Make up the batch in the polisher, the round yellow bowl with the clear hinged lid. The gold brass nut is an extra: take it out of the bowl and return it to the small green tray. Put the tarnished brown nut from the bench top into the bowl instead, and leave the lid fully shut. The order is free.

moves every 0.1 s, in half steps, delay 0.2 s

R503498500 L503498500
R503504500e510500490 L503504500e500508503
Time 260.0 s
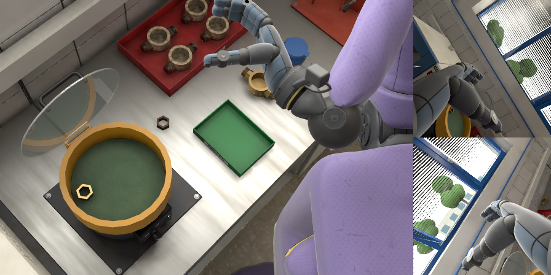C566 R513646355402493517516512598083t517489604i526592607m507592607e586628383 L494714265502482598600492497082t517511604i526408607m507408607e565757177

R503518500e521506481 L503516500e503526510
R506532499e515524486 L503532500e505544513
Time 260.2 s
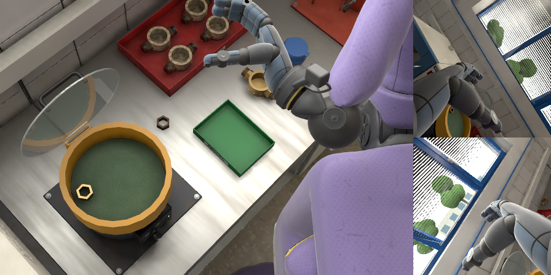C566 R512646355402493517516512598083t517489604i526592607m507592607e587627382 L494714265502483598600491497082t517511604i526408607m507408607e565758177

R504542501e502538494 L503544500e506550512
R502548501e495540497 L502550501e507550507
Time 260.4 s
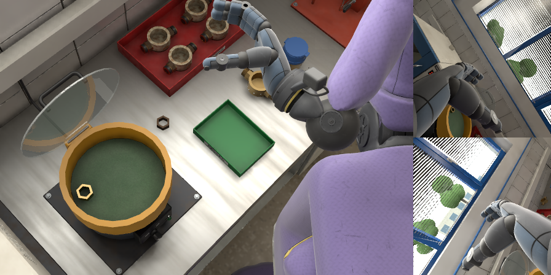C566 R513650355402493517516512598083t517489604i526592607m507592607e589630380 L494718265502483598600491497082t517511604i526408607m507408607e566762179

R503544500e497540498 L502542501e504546508
R503534500e502542501 L503532500e500548510
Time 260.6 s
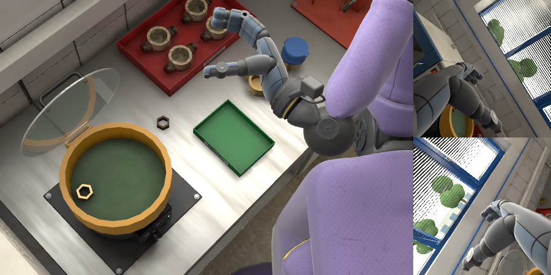C566 R512656355402493517516512598083t517489604i526592607m507592607e588634380 L494724265502483598600491497082t517511604i526408607m507408607e567768180

R506518499e505536503 L504518498e496540512
hold
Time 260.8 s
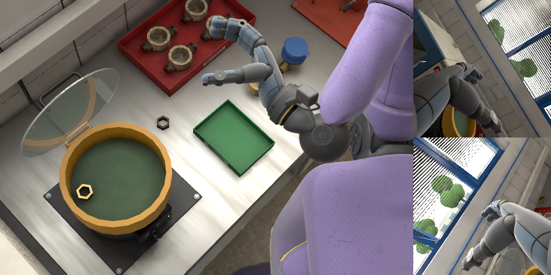C566 R512660355402493517516512598083t517489604i526592607m507592607e588639380 L494728265502482598600491497082t517511604i526408607m507408607e567773181

hold
hold
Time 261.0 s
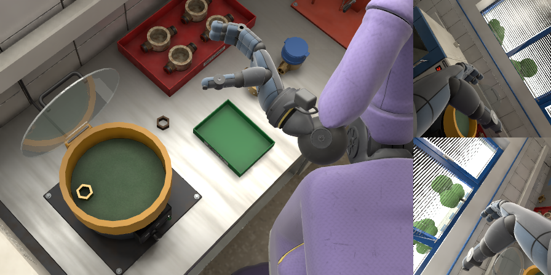C566 R513661355402493517516512598083t517489604i526592607m507592607e589641381 L494729265502483598600491496082t517511604i526408607m507408607e566776182

hold
hold
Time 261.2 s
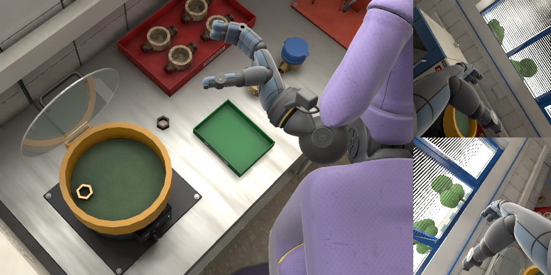C566 R513661355402493517516512598083t517489604i526592607m507592607e589641381 L494729265502482598600492497082t517511604i526408607m507408607e566775182

R502498501
R502500501497500500500
R499506504493498500500
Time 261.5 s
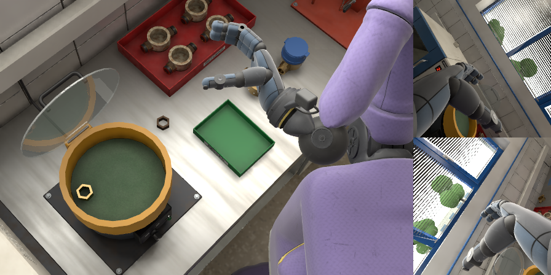C566 R513661355402493517516512598083t517489604i526592607m507592607e589641381 L494729265502482598600491497082t517511604i526408607m507408607e566775182

R497512508488498496500e501506508
R493518510483496496500e502506511
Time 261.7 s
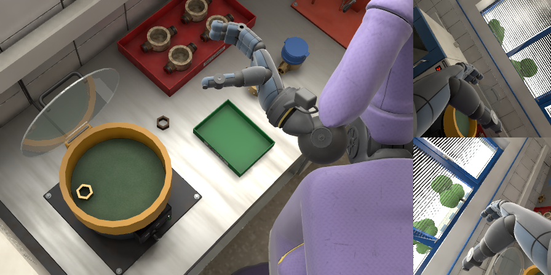C566 R512661356402493517515513598083t517489604i526592607m507592607e589641381 L494729265502482598600491497082t517511604i526408607m507408607e566775182

R492524511479496495500e500510517
R490532515473494493500e499514522
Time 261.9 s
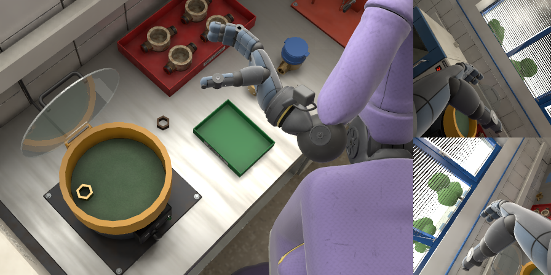C566 R511663357401495516515518597083t517489604i526592607m507592607e589642382 L494729265502483598600491497082t517511604i526408607m507408607e566775182

R488538514467494494500e500518527
R488544514462494495500e499520529
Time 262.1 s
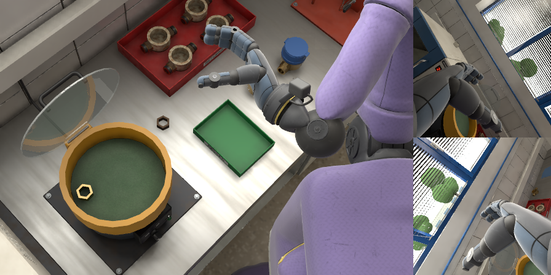C566 R510666358401499514513526596083t517489604i526592607m507592607e589644385 L494729265502482598600491497082t517511604i526408607m507408607e566775182

R488550511456494493500e501524533
R487552508450494492500e502528536
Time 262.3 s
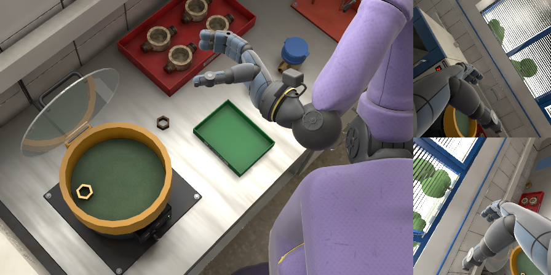C566 R508671359401502511511539592083t517489604i526592607m507592607e589646388 L494729265502483598600491497082t517511604i526408607m507408607e566775182

R488556504445494491500e500532539
R490560498441494493500e498534540
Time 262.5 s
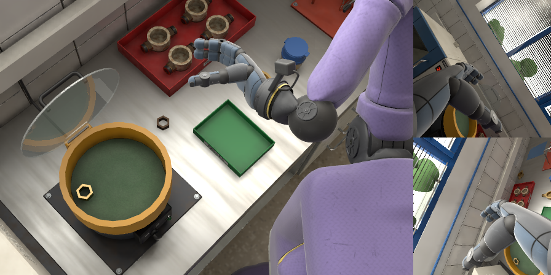C566 R506677360401507508510554583083t517489604i526592607m507592607e589649392 L494729265502483598600491497082t517511604i526408607m507408607e566775182

R491564491434494493500e500540542
R493562483428496491500e500544542
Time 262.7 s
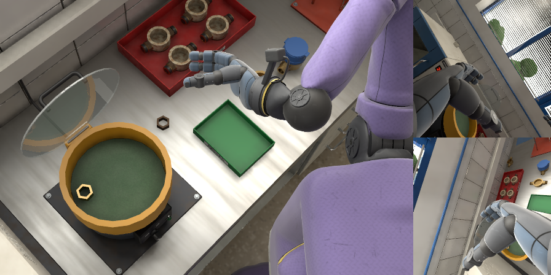C566 R504684360401511504511570570083t517489604i526592607m507592607e589653396 L494729265502482598600491497082t517511604i526408607m507408607e566775182

R494558477423498492500e497550542
R495552469418500491500e497554542
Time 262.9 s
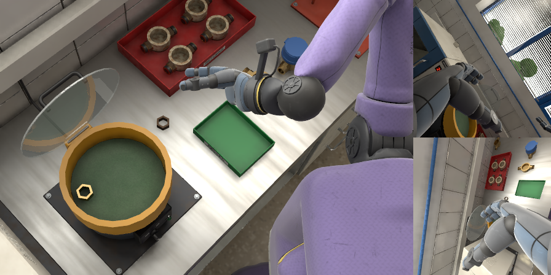C566 R503691359401514498512586550083t517489604i526592607m507592607e589658401 L494729265502482598600491497082t517511604i526408607m507408607e566775182

R496546461415502489500e496558541 L503498500
R497538456410504488500e495562538
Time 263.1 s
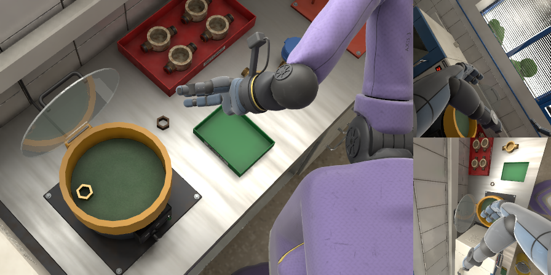C566 R502698356402516493514597522083t517489604i526592607m507592607e589663406 L494729265502483598600491497082t517511604i526408607m507408607e567775182

R497526452409506487500e494566537
R497514449403508485500e493570534
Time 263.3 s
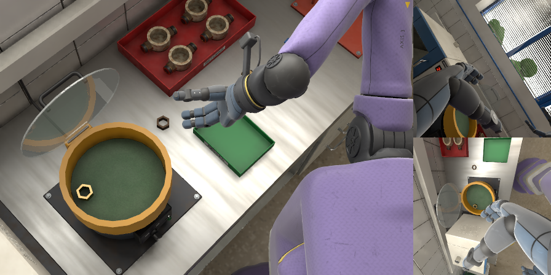C566 R501703351402518488519598489083t517489604i526592607m507592607e588670410 L494729265502483598600491497082t517511604i526408607m507408607e567775182

R495504452401508484500e493574531
R493492458399510483500e492578529
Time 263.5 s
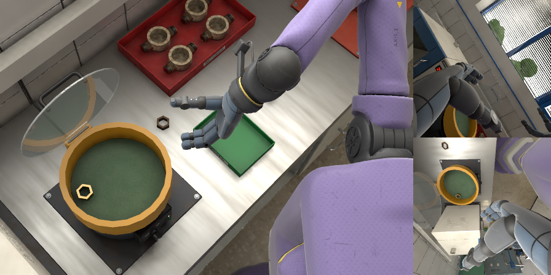C566 R501706346403518484523586455083t517489604i526592607m507592607e588678414 L494729265502483598600491497082t517511604i526408607m507408607e566775182

R489482463396512481500e490580525
R485474472395512480500e489582519
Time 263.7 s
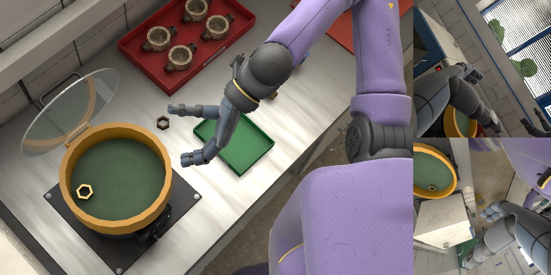C566 R499706341403517481526561425083t517489604i526592607m507592607e587686417 L494729265502483598600491497082t517511604i526408607m507408607e566775182

R483470486396512478500
R478470497395514475500
